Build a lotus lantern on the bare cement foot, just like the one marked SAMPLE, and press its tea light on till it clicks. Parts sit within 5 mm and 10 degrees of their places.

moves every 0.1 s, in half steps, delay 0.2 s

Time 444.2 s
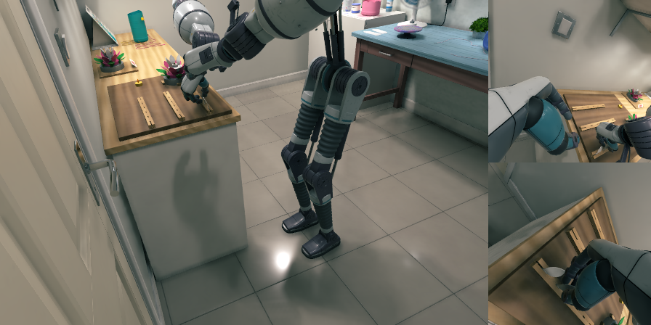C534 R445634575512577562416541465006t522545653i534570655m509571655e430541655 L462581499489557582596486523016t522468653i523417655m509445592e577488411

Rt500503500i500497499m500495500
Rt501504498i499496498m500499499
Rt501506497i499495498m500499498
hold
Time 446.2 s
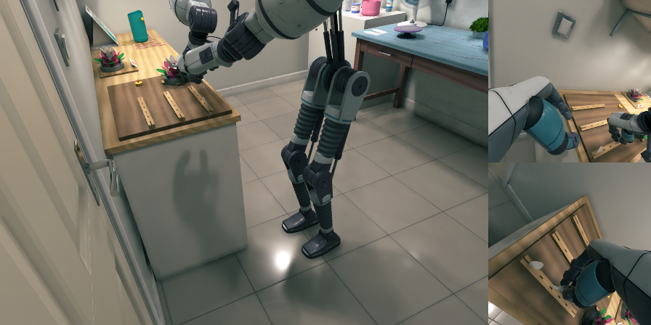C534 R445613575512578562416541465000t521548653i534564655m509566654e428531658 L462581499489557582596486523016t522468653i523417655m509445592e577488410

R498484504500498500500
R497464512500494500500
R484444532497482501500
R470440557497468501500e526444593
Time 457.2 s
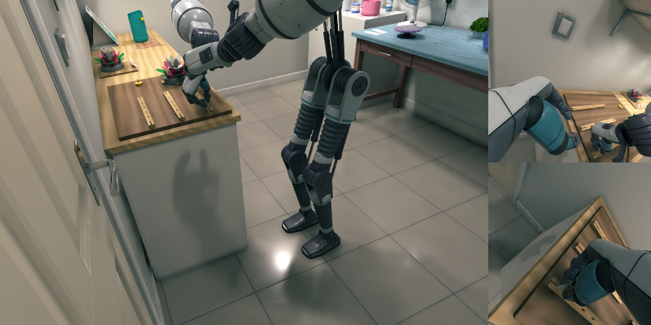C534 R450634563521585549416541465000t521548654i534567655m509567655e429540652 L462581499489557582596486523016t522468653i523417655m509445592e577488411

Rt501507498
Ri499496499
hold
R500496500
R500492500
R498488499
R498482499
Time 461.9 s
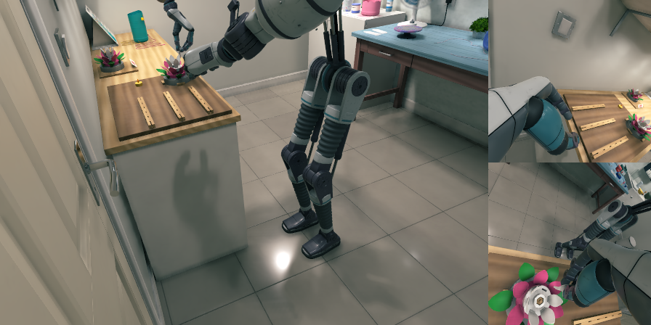C534 R414607662469593479595530492000t521549653i534566655m509567654e489511732 L462581499489557582596486523016t522468653i523417655m509445592e577488410

hold
hold
R493512501499502497500t501504499
R484524501497504496500
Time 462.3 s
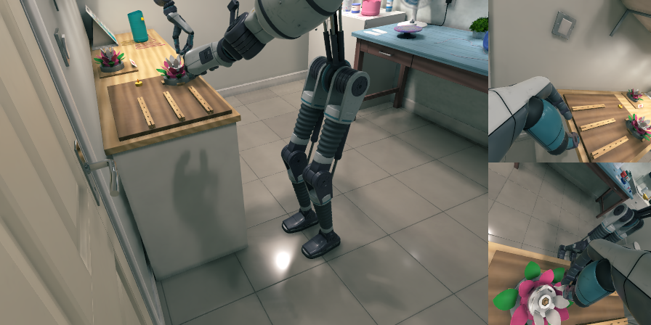C534 R414609663469593480595530494000t521548653i533566654m509567654e488512732 L462581499489557582596486523016t522468653i523417655m509445592e577488410

R486528502497502496500
R493522501
R500514500
R503510499
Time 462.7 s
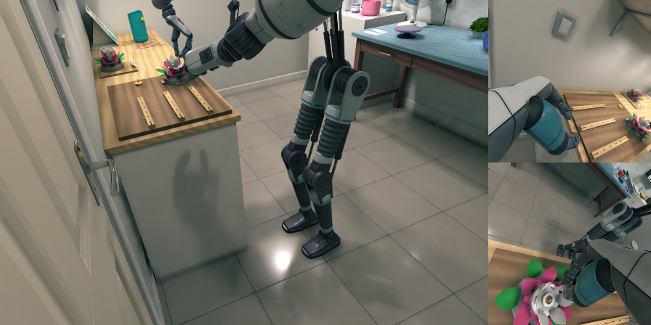C534 R411613663471593479596528492000t521548653i533566654m509567654e485512730 L462581499489557582596486523016t522468653i523417655m509445592e576488410

R501506498
R500506496
R498506495
R500508496498500499500
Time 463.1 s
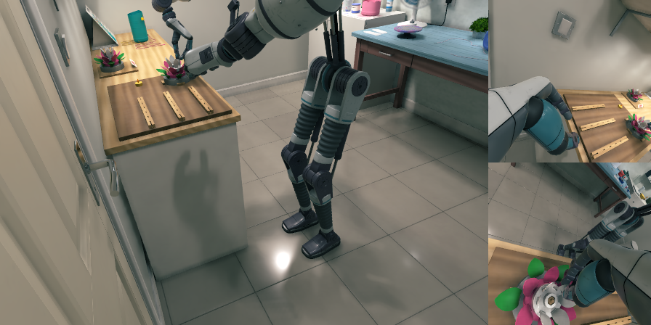C534 R411615663471593479596528492000t521548653i533566654m509567654e484513730 L463581499489557582596486523016t522468653i523417655m509445592e577488410

R499506502493500501500
R500506509487500500500
R503510513484500501500
R503512513484500501500
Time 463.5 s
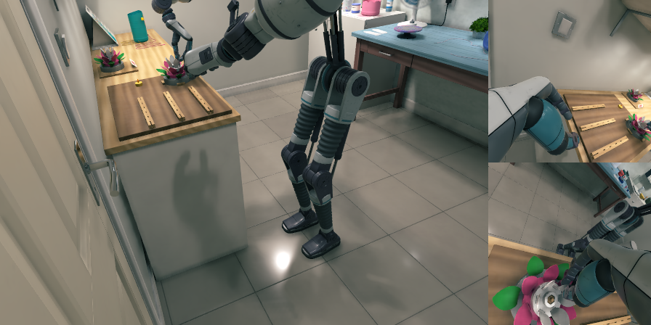C534 R411616662471593476596528491000t521548653i533566654m509567654e485513730 L462581499489557582596486523016t522468653i523417655m509445592e576488410

R500512509488500501500
R497510505493500501500
hold
R500502500499500502500
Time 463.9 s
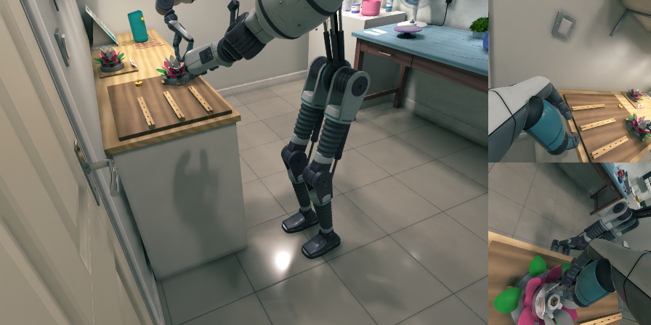C534 R411619664470590467595527488000t521548653i533566654m509567654e487512731 L462581499489557582596486523016t522468653i523417655m509445592e577488410

hold
R502500501
hold
hold
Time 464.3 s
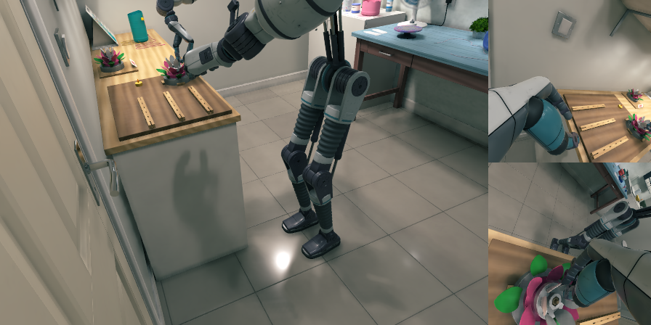C534 R411619664470589466595528488000t521548653i533566654m509567654e487512732 L462581499489557582596486523016t522468653i523417655m509445592e577488410

hold
Rt500502500i500499500m500499500
Rt501500500i500500501m500499500
Rt500499500i500501500m500501500
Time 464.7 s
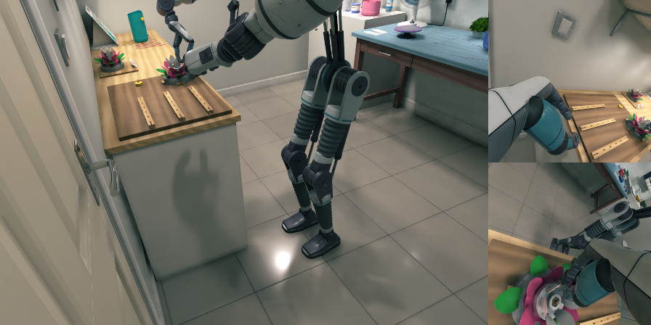C534 R411619664470589466595528488000t521548653i533566654m509567654e487512732 L462581499489557582596486523016t522468653i523417655m509445592e577488410

hold
Rt500499500i500502500m500502500
Rt500499500i500502500m500502500
Rt500495500i500505500m500505500
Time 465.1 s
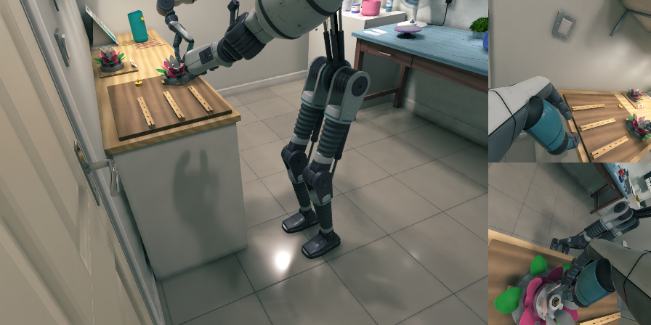C534 R412619664470589466595528488000t521547654i533567655m509568654e487512732 L462581499489557582596486523016t522468653i523417655m509445592e576488411

Rt500493500i500507500m500507500
hold
Ri500504500
hold
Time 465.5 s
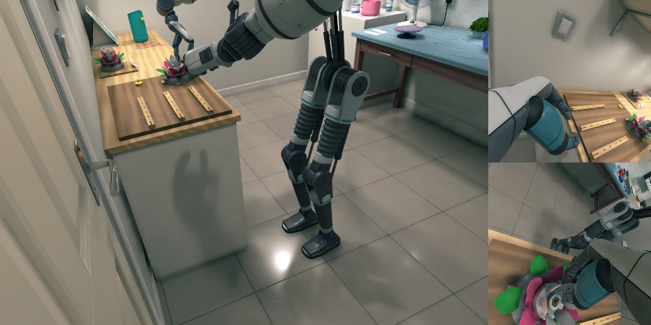C534 R411619664470589466595528488012t521541654i533573655m509574654e487512732 L462581499489557582596486523016t522468653i523417655m509445592e577488410

hold
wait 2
R502494501
R505486504
R507474508
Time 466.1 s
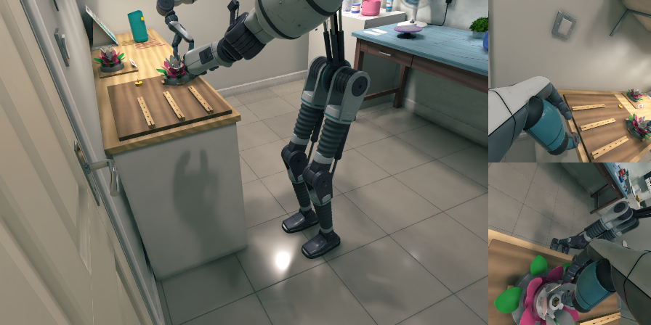C534 R412619664470589466595528488016t521540654i533576655m509576654e488512732 L462581499489557582596486523016t522468653i523417655m509445592e577488410

R510462512
R505448512501506498500
R499438506501514498500
R487442500502526496500
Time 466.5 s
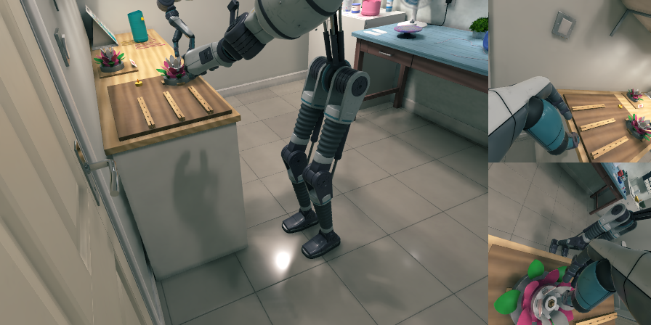C534 R413611666469589467595528487016t521540654i533576655m509576654e492511734 L462581499489557582596486523016t522468653i523417655m509445592e577488410

R476452495503534495500
R475470492503532495500
R480484495502524496500
R490496497501512498500
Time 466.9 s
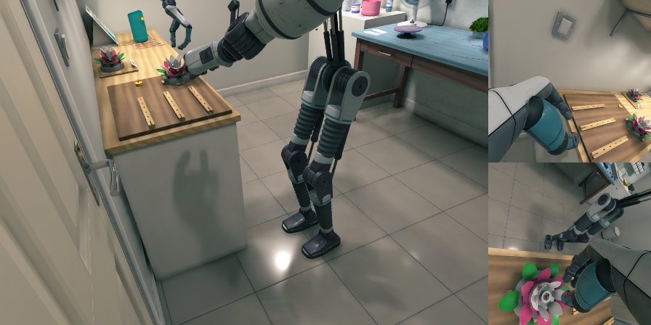C534 R409601666466591476591526468016t521540654i533576655m509576654e494510735 L462581499489557582596486523016t522468653i523417655m509445592e577488411

hold
R500500500500500500500
hold
hold
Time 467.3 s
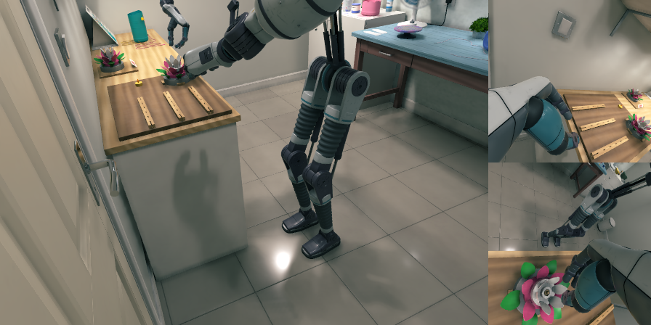C534 R408600666465591478589525463016t521540654i533576655m509576654e493510734 L462581499489557582596486523016t522468653i523417655m509445592e576488410

Rt500495501i500508502m499496497
Rt500479503i498526504m498483482
Rt500461501i495538502m498479461
Rt501456497i492539497m500487451
Rt501468495i494528494m501497462
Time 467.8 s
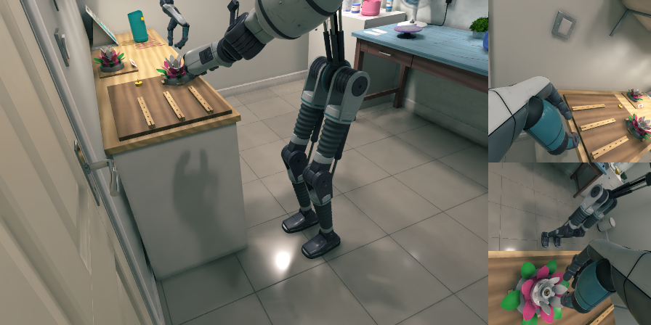C534 R408600666465591478590525463032t521526656i533594658m507563642e493510734 L462581499489557582596486523016t522468653i523417655m509445592e576488410

Rt500483496i493514495m501500480
Rm501499492
hold
Ri499501500
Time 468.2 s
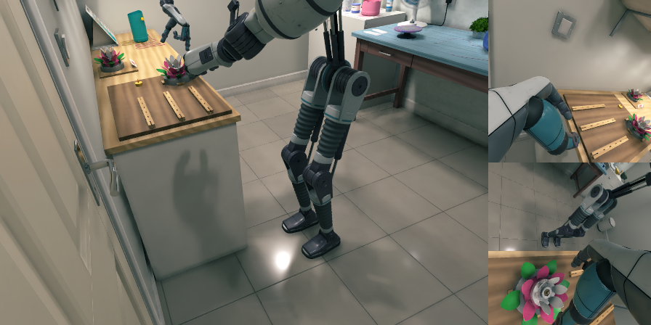C534 R408600666465591478590525463084t521488652i523628653m508555595e493510734 L462581499489557582596486523016t522468653i523417655m509445592e577488410

hold
hold
hold
R492498498501510498500t500509502i500490502
